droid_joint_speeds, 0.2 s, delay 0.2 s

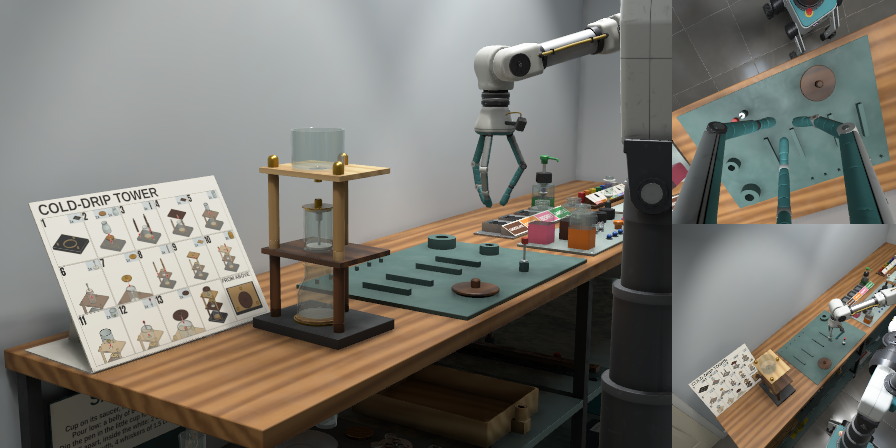R joints 72 86 -92 129 76 -75 17, 391 -417 188, 0 1 -100, 89 46 0, 30, tips 0 -21 199, 19 11 200, -18 11 199. Torso joints 528. Base. Camera -185 1524 518, 43 -88 -19, -90 -44 0

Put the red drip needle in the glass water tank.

[-0.22, 0.19, -0.11, -0.30, -0.01, 0.38, -0.44, 0.83, 0.000, 0.000, 0.000, 0.000, 0.000, 0.000, 0.000, 0.000, 0.000, 0.000, 0.000, 0.000, 0.00]
